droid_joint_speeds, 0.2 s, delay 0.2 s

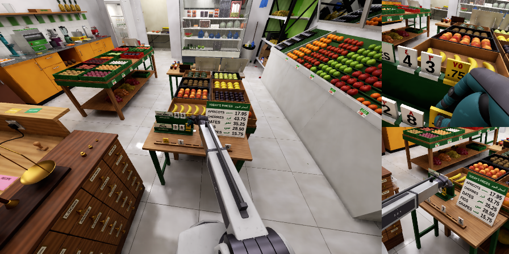R joints -9 83 195 22 -37 13, 845 208 115, 11 51 -86, 99 -11 6, 1, tips 15 38 122, 23 55 121, 6 54 123, -8 29 65, -17 31 57. Torso joints 653. Base. Camera 37 173 838, 73 1 -68, 2 -100 0

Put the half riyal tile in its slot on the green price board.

[0.00, -0.03, 0.006, 0.02, 0.03, -0.02, 1.00, 0.000, 0.000, 0.000, 0.000, 0.000, 0.000, 0.000, 0.000, 0.000, 0.000, 0.000, 0.000, 0.000, 0.000, 0.000, 0.000, 0.000, 0.000, 0.00]
